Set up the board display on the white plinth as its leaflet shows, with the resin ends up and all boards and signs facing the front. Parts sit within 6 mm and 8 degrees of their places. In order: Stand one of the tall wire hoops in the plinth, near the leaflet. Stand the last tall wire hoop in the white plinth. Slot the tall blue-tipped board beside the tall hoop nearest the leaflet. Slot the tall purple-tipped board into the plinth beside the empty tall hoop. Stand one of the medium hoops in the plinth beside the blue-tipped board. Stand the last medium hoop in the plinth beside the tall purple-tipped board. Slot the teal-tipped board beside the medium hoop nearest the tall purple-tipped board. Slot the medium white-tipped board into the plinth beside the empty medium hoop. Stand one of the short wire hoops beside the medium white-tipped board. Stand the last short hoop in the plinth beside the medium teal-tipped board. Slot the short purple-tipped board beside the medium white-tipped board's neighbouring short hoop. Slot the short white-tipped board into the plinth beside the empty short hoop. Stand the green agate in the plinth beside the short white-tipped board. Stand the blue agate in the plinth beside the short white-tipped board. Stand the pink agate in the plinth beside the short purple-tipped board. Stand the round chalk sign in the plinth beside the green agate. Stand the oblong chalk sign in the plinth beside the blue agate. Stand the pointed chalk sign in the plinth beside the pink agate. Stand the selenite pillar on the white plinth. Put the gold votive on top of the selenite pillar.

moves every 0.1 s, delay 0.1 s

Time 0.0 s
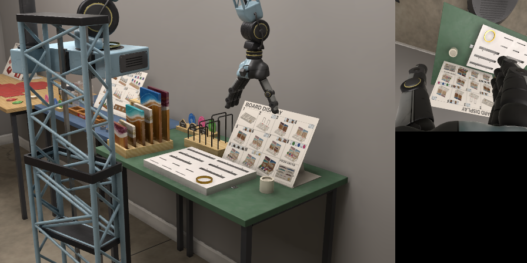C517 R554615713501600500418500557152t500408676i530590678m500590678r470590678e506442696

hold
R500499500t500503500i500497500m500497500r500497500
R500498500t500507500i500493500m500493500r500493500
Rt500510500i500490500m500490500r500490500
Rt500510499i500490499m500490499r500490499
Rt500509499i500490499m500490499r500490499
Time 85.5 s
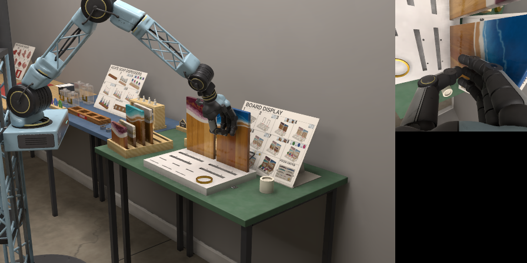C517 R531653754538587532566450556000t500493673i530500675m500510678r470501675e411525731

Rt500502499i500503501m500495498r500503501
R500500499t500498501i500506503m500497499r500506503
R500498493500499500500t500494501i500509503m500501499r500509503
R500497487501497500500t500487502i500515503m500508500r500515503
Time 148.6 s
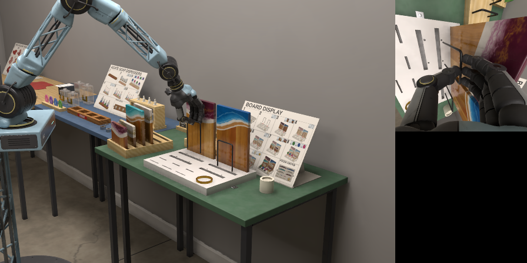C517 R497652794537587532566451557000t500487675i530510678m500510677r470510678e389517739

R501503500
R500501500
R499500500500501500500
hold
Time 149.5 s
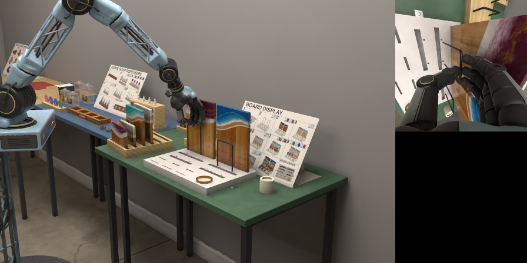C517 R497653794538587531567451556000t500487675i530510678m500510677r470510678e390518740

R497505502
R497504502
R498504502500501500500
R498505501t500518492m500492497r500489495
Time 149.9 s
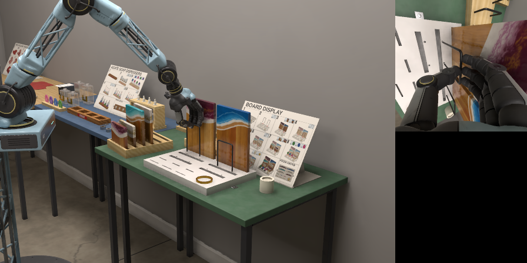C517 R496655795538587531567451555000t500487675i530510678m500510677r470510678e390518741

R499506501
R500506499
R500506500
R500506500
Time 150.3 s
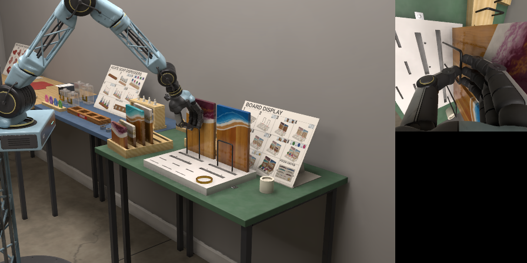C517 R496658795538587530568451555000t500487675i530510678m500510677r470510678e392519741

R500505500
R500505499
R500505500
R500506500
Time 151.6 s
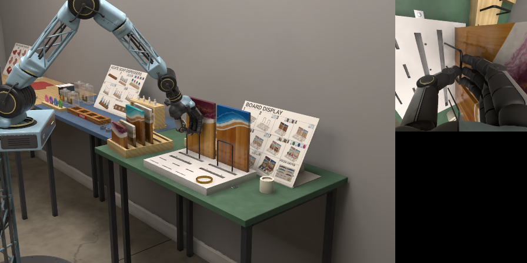C517 R496664796538587530568451555000t500487675i530510678m500510677r470510678e395521741

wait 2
R500499500t500514494i500490496m500494498r500491496
Rt500505498i500496499m500498499r500497499
Rt500499500i500501500m500501500r500501500
hold
Rm500501500r500501500
Rt500500499i500501500
Rt500498500i500503500m500503500r500502500
Rt500494500i500507500m500505500r500506500
Rt500494500m500505500
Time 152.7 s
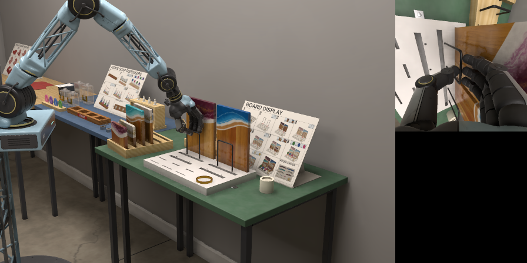C517 R496663796538587530568451555005t500484675i530512678m500513678r470513678e395521741

Rt500496500m500504500
R499499500t500499500
R497493497t500497500i500504500m500505500r500504500
R493485495t500496500i500504500r500505500
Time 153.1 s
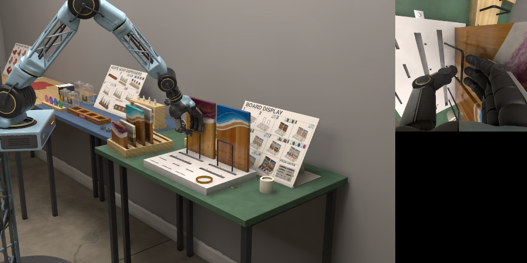C517 R496663796538587530568451555015t500479675i530518678m500518678r470518678e395521741

R489479494r500504500
R486477497i500502500m500502500
R482479504500500501500
R476481511499501503500
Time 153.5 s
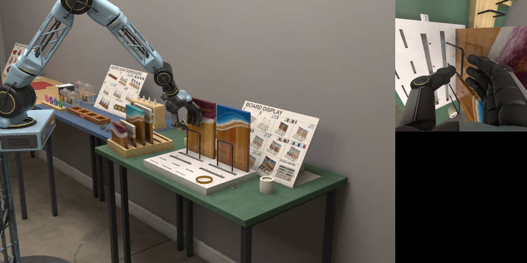C517 R492656794539587530568451555023t500476675i530522678m500522678r470522678e388516740

R469483520498501504500
R463484527498501504500
R459485531498501505500
R458486532498502505500
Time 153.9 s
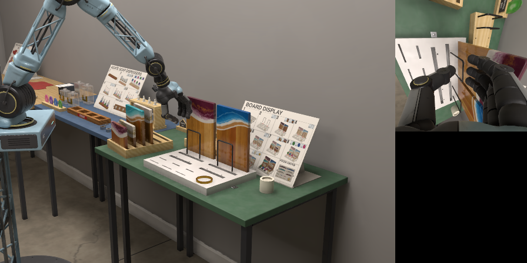C517 R479648801535589529570455555024t500475675i530523678m500522678r470523678e377509747

R458488534498502506500
R459489536498501506500
R458491536497501506500
R458491535497502506500
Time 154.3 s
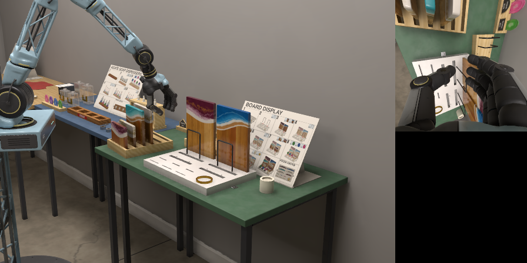C517 R461643816529592526575461554024t500475675i530523678m500522678r470523678e365503758

R458491536498502505500
R459493536498501505500
R460495535498501506500
R461498534498501505500
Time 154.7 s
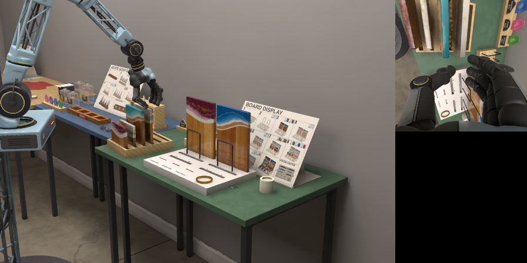C517 R443640831523595522579468553024t500475675i530523678m500522678r470523678e355500765

R466500530499501504500
R471502525499501503500
R479505518
R486508512
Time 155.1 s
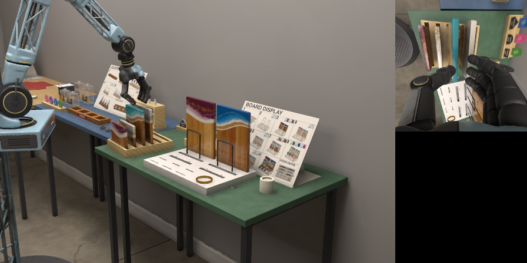C517 R429640843518596519581474552024t500475675i530523678m500522678r470523678e351499770

R492508506
R497507502
hold
R500501500
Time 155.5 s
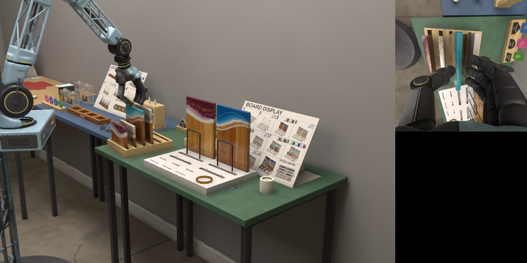C517 R425643847518597519581475552024t500475675i530523678m500522678r470523678e351500772

hold
hold
R500508500
R499516499501500501500
R500519500
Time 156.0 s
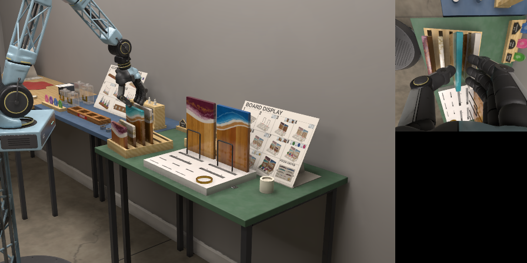C517 R425644847518597519581475552024t500475675i530523678m500522678r470523678e352500773

R500516500
R499511500
R500508500
hold
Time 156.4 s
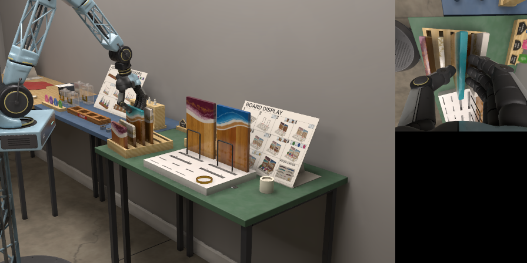C517 R424651847517597520582475552024t500475675i530523678m500522678r470523678e357502775

R500501499
hold
hold
hold
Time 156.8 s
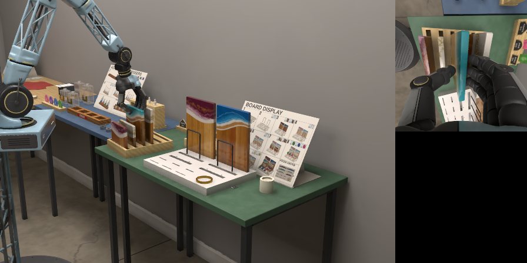C517 R424652847517596520582475552024t500475675i530523678m500522678r470522678e357502775

hold
hold
R500501500
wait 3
R501500500t500503500i500496500m500497500r500496500
R502500500t500504500i500495500m500496500r500495500
Ri500495500m500496500r500495500
Rt500504500i500494500m500496500r500495500
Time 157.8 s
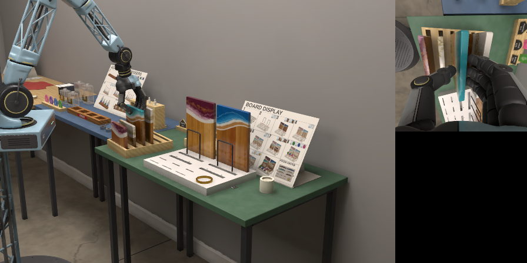C517 R425652847517596520582475552020t500477675i530520678m500520678r470520678e357502775

Rt500504500i500494500m500496500r500495500
Ri500494500m500496501r500495500
Rt500499500i500499499m500496500r500500499
Ri500500499m500495500r500501499
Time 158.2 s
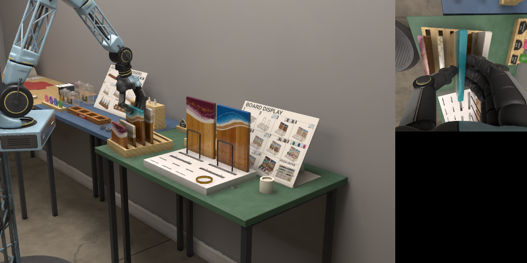C517 R425652847517597520582475552013t500480676i530515679m500516678r470515679e357502775

R500501500t500504499i500496499m500498499r500497499
Rt500513496i500492498m500495498r500492498
Rt500520492i500488496m500492496r500489497
Rt500522491i500487495m500490496r500488496
Rt500521491m500490496
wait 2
R500491500
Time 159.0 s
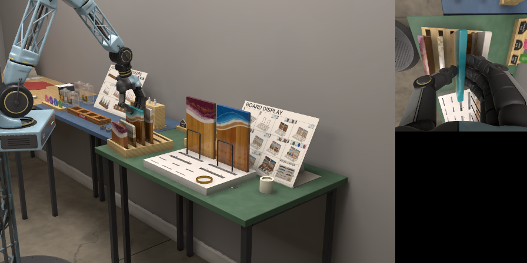C517 R425652847517597520582475552010t500481676i530514678m500514678r470514678e358503775

R500482500
R500474500
R500472499
R502473498
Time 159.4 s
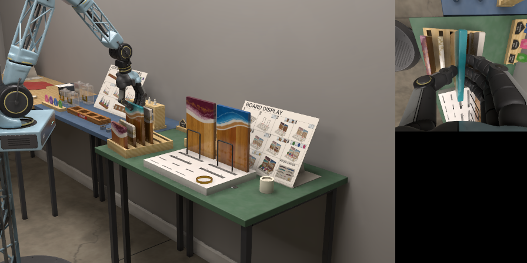C517 R425646847517597520582475552010t500481676i530513678m500514678r470514678e354501773

R504476494
R509481487500499500500
R514485480
R520490472500499500500
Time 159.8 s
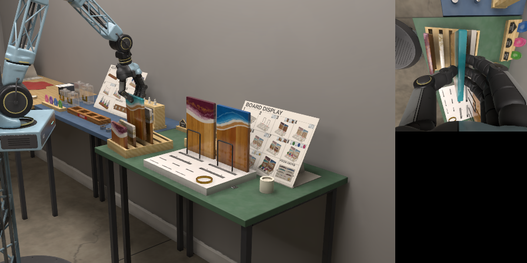C517 R427637844517596520581475552010t500481676i530513678m500514678r470514678e349498769

R525493465500498500500
R529495460
R532497457500498500500
R534499457499498500500
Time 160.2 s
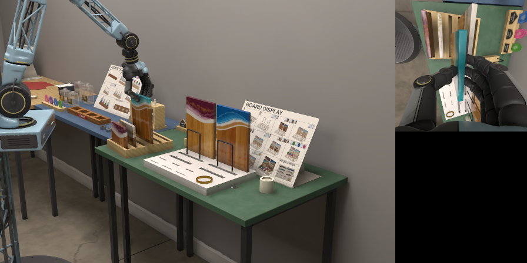C517 R437634830516596521580475554010t500481676i530513678m500514678r470514678e349498763

R536500459499498500500
R540501463500498500500
R542502466500498500500
R545502469500498500500
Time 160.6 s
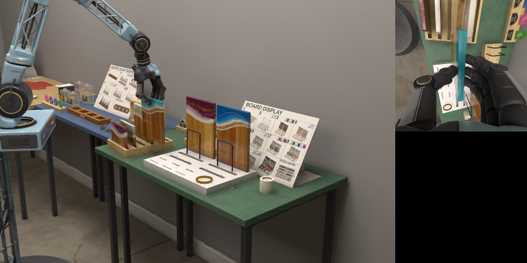C517 R452634813515597521578475557010t500481676i530513678m500514678r470514678e356500759

R547503473500498500500
R548504475500498500500
R548505477
R544505479500499499500
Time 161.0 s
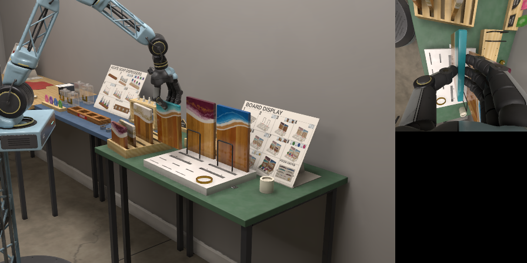C517 R471635801514597521577476560010t500481676i530513678m500514678r470514678e370505755

R538506482500499499500
R530507486
R523509490
R514508495
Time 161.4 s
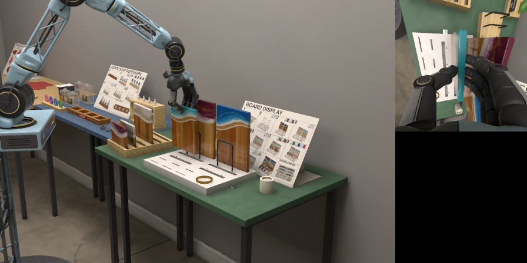C517 R488638793513597521576476561010t500481676i530513678m500514678r470514678e383512752

R507507497t500520491m500491497r500488495
R502504499
R500502499
hold
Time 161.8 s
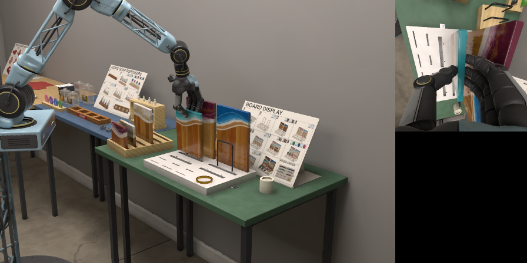C517 R492642792514597521576476561010t500481676i530513678m500514678r470513678e387515752

hold
hold
hold
R500500501
R501502501
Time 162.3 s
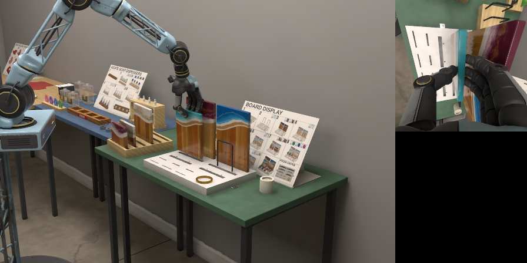C517 R492642792514597521576475560010t500481676i530513678m500514678r470513678e387515752

R502503502
R502504502
R501504501
R500504500
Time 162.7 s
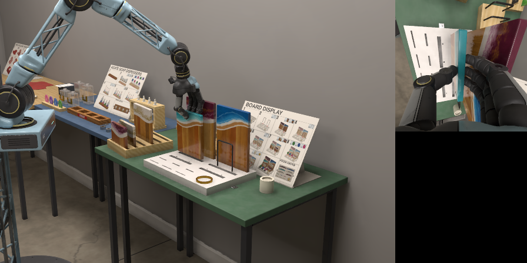C517 R493644793514597521576476560010t500481676i530513678m500514678r470513678e388516752

R500504500
R499505500
R500505500
R500505500
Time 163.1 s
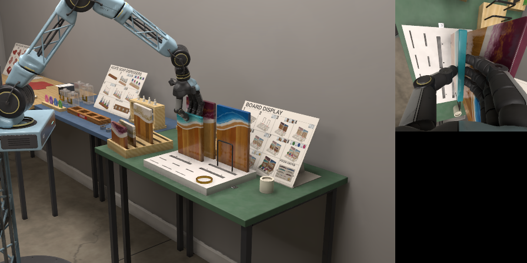C517 R493646793514597521576475560010t500481676i530513678m500514678r470513678e389517752

R501504500499500501500
R500505501
R501504501
R500504500
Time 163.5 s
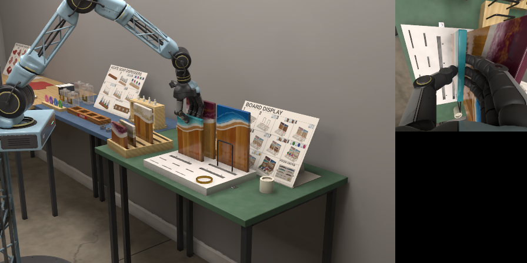C517 R493649793513597521576477561010t500481676i530513678m500514678r470513678e391518753

R500504500
R500505501
R500505501
R500505500
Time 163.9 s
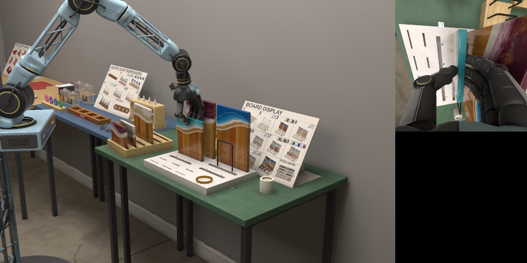C517 R493651793513597521576477561010t500481676i530513678m500514678r470513678e392519753

R499499499
hold
R500499500
hold
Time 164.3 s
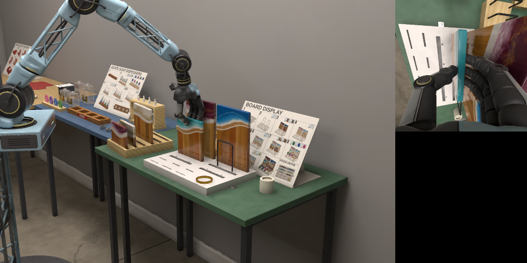C517 R493651793513597520576477561010t500481676i530513678m500514678r470513678e392519753

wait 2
Rt500514494i500491496m500494498r500491496
Rt500504498i500497499m500498499r500497499
Rt500499500i500501500m500501500r500501500
hold
Ri500501500m500501500r500501500
Rt500500499i500501500m500501500r500501500
Rt500497500i500503500m500504500r500503500
Rt500494500i500508500m500507500r500507500
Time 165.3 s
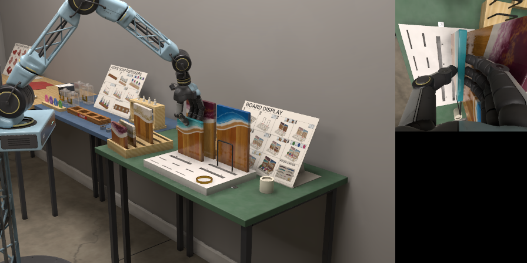C517 R493651793513597520576477561014t500478676i530515679m500516678r470516678e392519753

hold
Rt500498500
R500499500t500501500
R500492500t500502500
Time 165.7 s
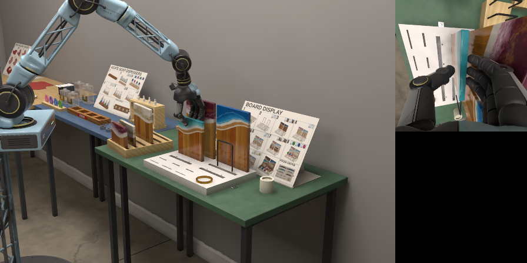C517 R493651793513597521576477561026t500473676i530523679m500522678r470522678e392519753

R500484500
R498477501i500500499
R496475502
R491478506
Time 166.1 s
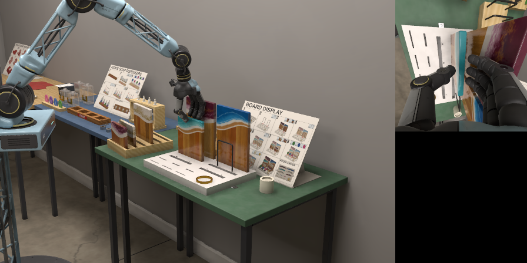C517 R493645793514597521576477561024t500475676i530523679m500522678r470522678e390517753

R485483511
R476487518500501501500
R470490524500502500500
R464493531
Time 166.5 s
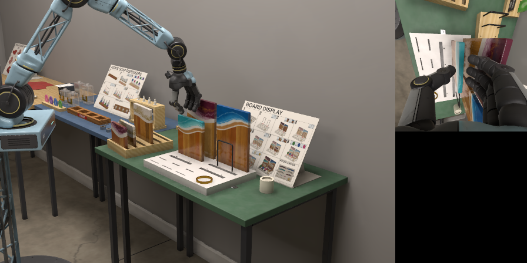C517 R487638798513597521576477560024t500475676i530523678m500522678r470522678e383512755

R461495536500502500500
R461498539500502500500
R461500540500502500500
R462501541500502500500
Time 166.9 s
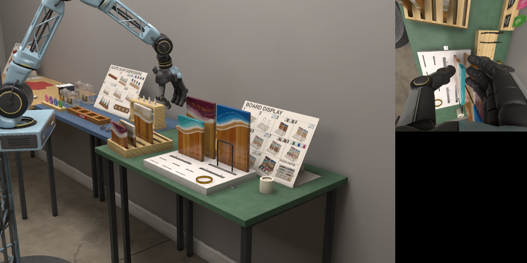C517 R471636812515597520578476558024t500475676i530523678m500522678r470522678e372506760

R463501541500502500500
R463501542500502500500
R463502542500502500500
R464503541500502500500
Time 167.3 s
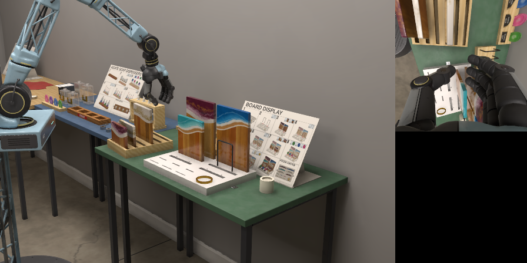C517 R456636830516597520580476555024t500475676i530523678m500522678r470522678e364503767

R465505540500502500500
R469506535
R473507529501501500500
R481509521
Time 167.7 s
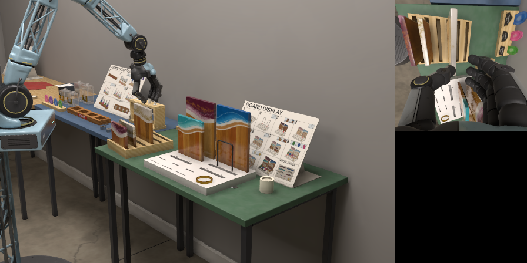C517 R441638847517597519581475553024t500475676i530523678m500522678r470522678e359503774

R488510514
R494509507500500500500
R497507503
R499504500
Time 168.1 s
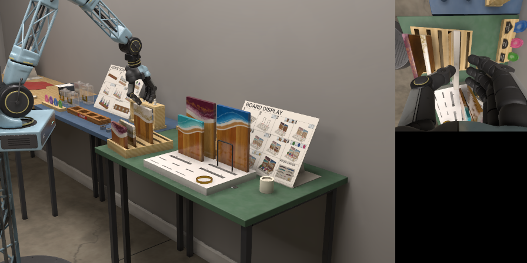C517 R435642853517597519582475552024t500475676i530523678m500522678r470522678e358503777

hold
hold
hold
R498507499
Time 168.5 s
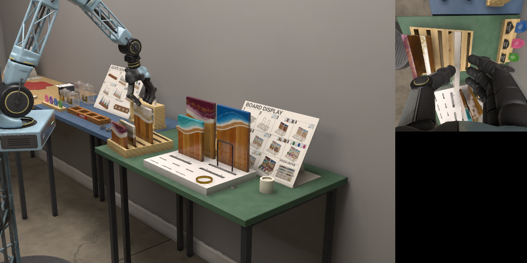C517 R435643853517597520581475552024t500475676i530523678m500522678r470522678e359504778

R497515497
R497520498
R499518499
R499514500
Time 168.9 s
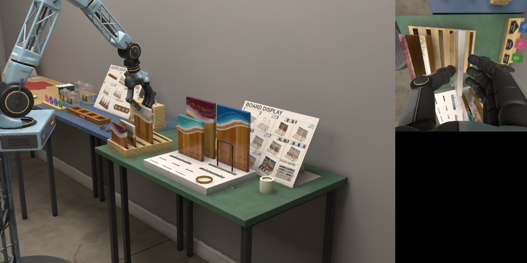C517 R434649853517597520581475552024t500475676i530523678m500522678r470522678e361505779

R500508500
R500503500
hold
hold
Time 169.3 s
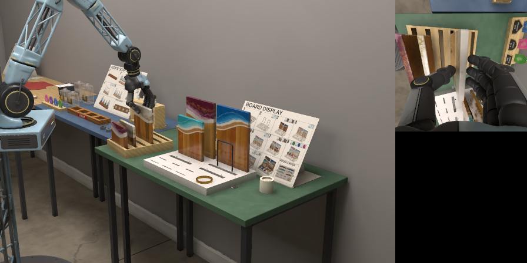C517 R434653853517597520581475552024t500475676i530523678m500522678r470522678e363506781

R499501500t500503500i500497500m500496500r500496500
R499502500t500505500i500496500m500494500r500495500
Rt500505500i500496500m500494500r500495500
Rt500505500i500496500m500494500r500494500
Rt500505500i500496500m500494499r500495500
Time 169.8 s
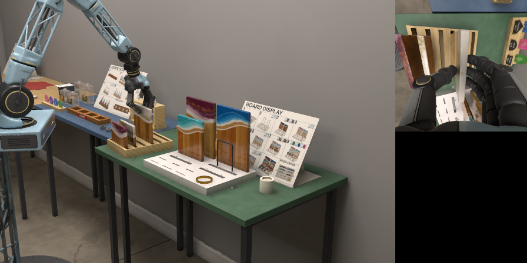C517 R434653853517597520581475552015t500479676i530519678m500517679r470518678e363506781

Rt500500499i500496500m500499499r500494500
Rt500500499i500496500r500500499
R500500500t500502499i500501500m500498499r500498499
Rt500510497i500498499m500494499r500495498
Rt500518493i500494497m500490497r500490496
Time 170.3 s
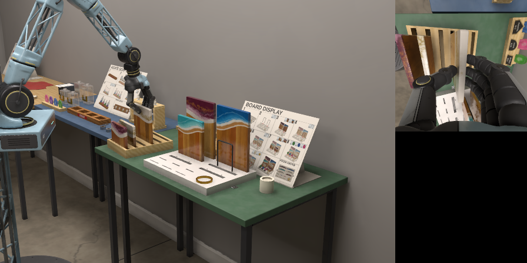C517 R434653853517597520581475552013t500479676i530516678m500516678r470515678e363506781

Rt500522491i500489496m500488496r500487496
Rm500488495r500487495
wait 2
R500490500
R500481500
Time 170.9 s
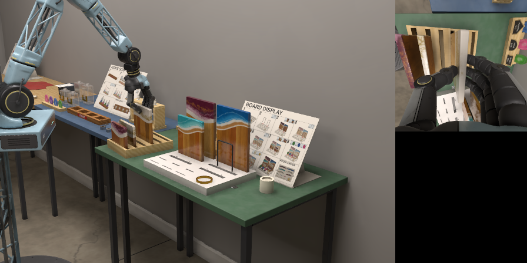C517 R434653853517597519581475553010t500482676i530515678m500515678r470514678e363506781

R500474500
R500472499
R503475496
R506479492
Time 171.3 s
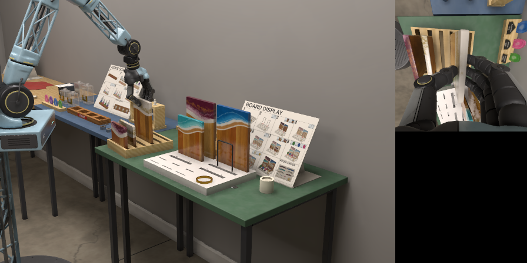C517 R434643853517597520581475552010t500482676i530515678m500514678r470514678e359503778

R512485485
R517489478500499500500
R523494469
R528497463
